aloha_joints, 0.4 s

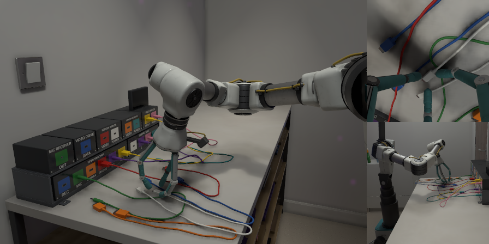R joints 80 36 -68 114 -121 107 164, 546 -100 22, 33 -13 -93, 14 99 -9, 30, tips 0 -20 199, 22 10 200, -17 10 200. Torso joints 245. Base. Camera 199 548 393, 37 -89 -25, -93 -38 -1
[1.399, 0.628, -1.179, 1.986, -2.106, 1.871, 2.868, 0.17, 0.000, -0.020, 0.199, 0.022, 0.010, 0.200, -0.017, 0.010, 0.200, 0.245, 0.000, 0.000, 0.000]

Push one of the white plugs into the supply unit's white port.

[1.404, 0.646, -1.174, 1.958, -2.112, 1.852, 2.826, 0.15, 0.000, -0.020, 0.199, 0.017, 0.009, 0.200, -0.017, 0.010, 0.199, 0.245, 0.000, 0.000, 0.000]
